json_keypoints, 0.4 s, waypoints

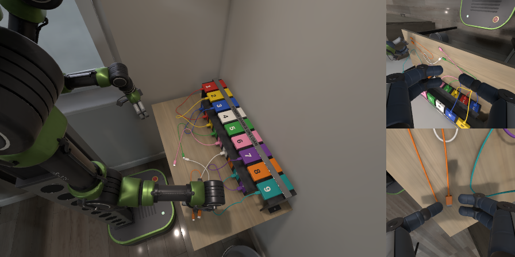R 352 -293 54, 15 -4 -99, 90 -42 15, 25, tips 0 -21 129, 12 21 130, -12 20 130. L 230 156 200, 24 -52 -82, 0 84 -54, 25, tips 0 22 129, 12 -21 131, -12 -21 131. Base. Camera 254 -455 910, 20 54 -82, 94 -33 1
{"right": {"points": [334.1, -287.5, 172.3, 331.5, -283.4, 50.3, 371.7, -302.1, 57.0], "thumb": [0.0, -21.4, 129.4], "index": [11.5, 20.6, 130.4], "middle": [-11.5, 20.3, 130.5]}, "left": {"points": [200.8, 218.8, 298.5, 229.8, 175.3, 188.1, 229.7, 137.1, 212.5], "thumb": [0.0, 21.7, 129.3], "index": [11.5, -20.6, 130.7], "middle": [-11.5, -20.9, 130.8]}, "base": [0.0, 0.0, 0.000]}

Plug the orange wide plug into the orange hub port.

{"right": {"points": [334.8, -301.0, 164.6, 329.2, -295.2, 42.7, 368.6, -316.8, 48.3], "thumb": [0.0, -21.2, 129.3], "index": [11.5, 20.1, 130.4], "middle": [-11.5, 20.0, 130.4]}, "left": {"points": [200.8, 218.7, 298.5, 229.9, 175.2, 188.2, 229.8, 137.0, 212.5], "thumb": [0.0, 21.3, 129.3], "index": [11.5, -20.8, 130.6], "middle": [-11.5, -21.0, 130.7]}}
